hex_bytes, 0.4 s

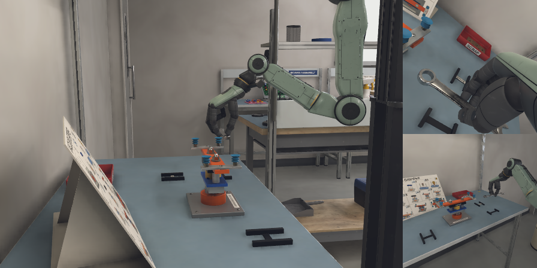R 72 224 1374, -2 100 3, -99 -1 -10, 12, tips 20 39 148, 30 71 150, 9 70 150, -14 52 67. Base. Camera 389, 0 17 99, 100 1 0

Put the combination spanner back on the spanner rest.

7E57DFAFD7FF8167EDFFF800800800800800800800800800800800800800800800
